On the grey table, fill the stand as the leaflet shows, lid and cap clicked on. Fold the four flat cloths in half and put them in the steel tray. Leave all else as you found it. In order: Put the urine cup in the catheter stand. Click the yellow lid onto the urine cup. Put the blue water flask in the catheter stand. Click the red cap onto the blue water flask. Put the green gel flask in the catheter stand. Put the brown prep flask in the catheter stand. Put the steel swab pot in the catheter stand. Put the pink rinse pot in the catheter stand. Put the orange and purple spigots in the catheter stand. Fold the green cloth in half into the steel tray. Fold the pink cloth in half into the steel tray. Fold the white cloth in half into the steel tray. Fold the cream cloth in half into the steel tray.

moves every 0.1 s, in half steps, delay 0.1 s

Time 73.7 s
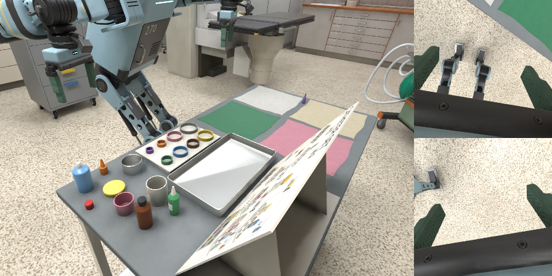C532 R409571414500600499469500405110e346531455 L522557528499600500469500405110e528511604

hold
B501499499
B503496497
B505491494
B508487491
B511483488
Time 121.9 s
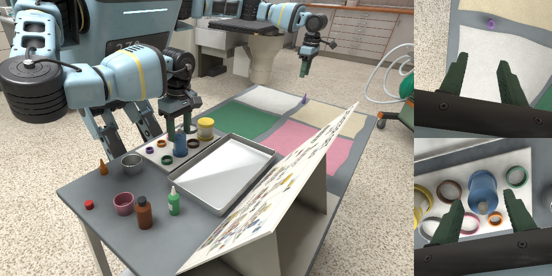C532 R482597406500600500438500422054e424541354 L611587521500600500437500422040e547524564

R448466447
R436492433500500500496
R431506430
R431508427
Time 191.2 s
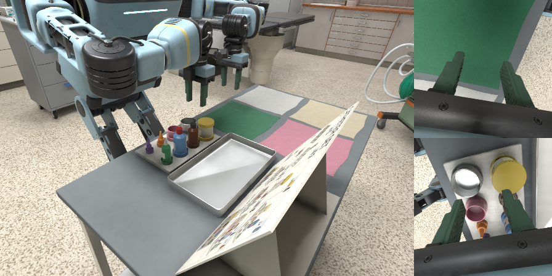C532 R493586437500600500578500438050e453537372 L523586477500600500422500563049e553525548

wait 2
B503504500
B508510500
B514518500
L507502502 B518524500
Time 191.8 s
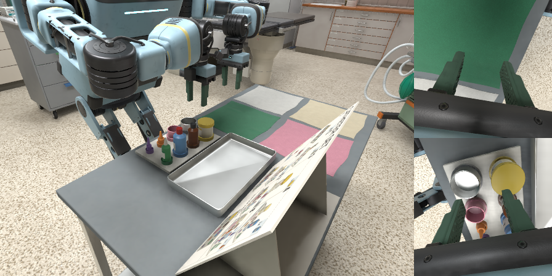C532 R495586438500600500578500438050e455537372 L525585477500600500422500563049e555525548

B522529500
B524532500
B525533500
B524532500
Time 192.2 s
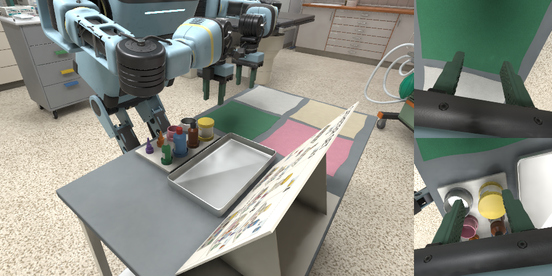C532 R510586442500600500578500438050e469537376 L540585481500600500422500563049e570525552

B522529500
B519525500
B515520501
B509513501
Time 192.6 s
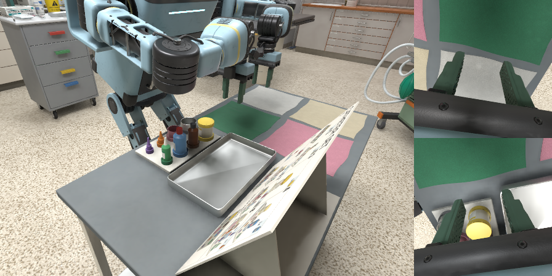C532 R526586446499600500578501438050e485537380 L556586485500600500422500563049e585525557

B504505500
hold
hold
hold
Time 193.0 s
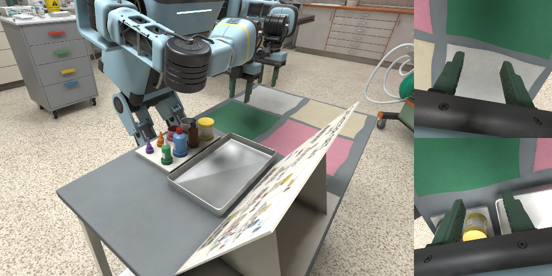C532 R530586447499600500579500438050e489537381 L560586486500600500422500563049e590525558

hold
hold
hold
hold
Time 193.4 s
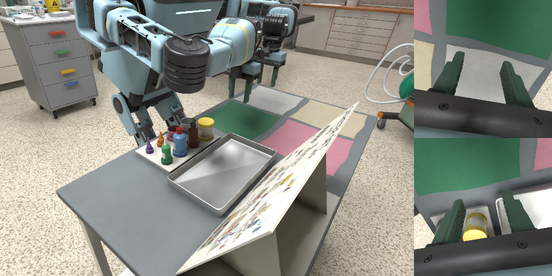C532 R529586447500600500579500438050e489537381 L560586486500600500422500563049e589525558

R495510504 L495510504
R491524508 L490524506
R485538513 L482538510
R480548517 L476546512
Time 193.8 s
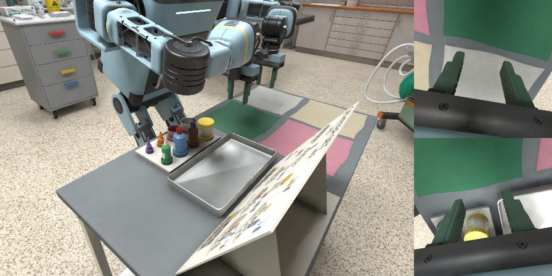C532 R528588448499600500579501438050e489538381 L559588487500600500422500563049e589526558

R478552521 L476552515
R478554521 L476554515
R479558518 L476556512
R482558515 L481558511
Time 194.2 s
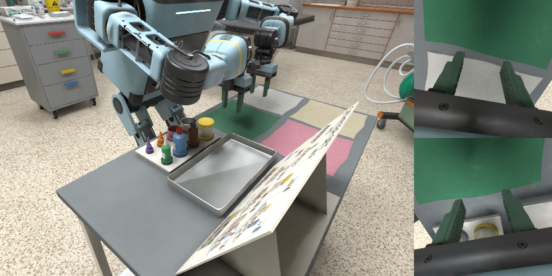C532 R524599452500600500579500438050e488545383 L554599490500600500422500563049e588533558

R486558512 L488558507
R492556506 L493554504e496522495
R497546503 L498546501e498516494
R500534500 L500532500
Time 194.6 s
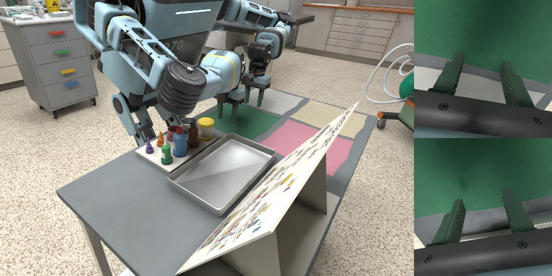C532 R520612454499600500579501438050e486553385 L550611492500600500422500563049e587539558

R500522500 L500520500
R500512500 L500514500
R502510499 L500510500
R502510499 L500510500
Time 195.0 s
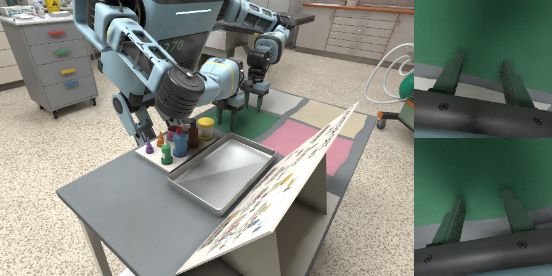C532 R520617454500600500579500438050e485555386 L550617492500600500422500563049e587541557

hold
hold
R500506500500500500494 L500506500500500500496
L500506500500500500492
